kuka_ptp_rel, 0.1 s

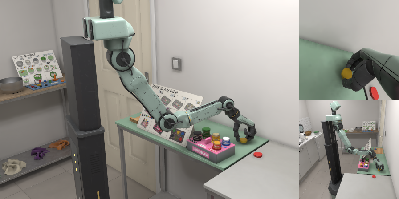R joints 8 26 78 -4 -66 5, 752 -90 31, 0 0 -100, 97 -23 0, 39, tips 20 27 148, 31 85 150, 8 85 150, -14 49 75. Torso joints 701. Base. Camera -447 -1449 891, 39 86 -33, 90 -43 -4

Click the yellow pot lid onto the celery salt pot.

PTP_REL {A1 0.39, A2 -0.54, A3 4.15, A4 0.32, A5 -3.58, A6 -0.59}
GRIP(23.8)
SET_ring({ring_x 0.0, ring_y 1.0, ring_z -1.2})
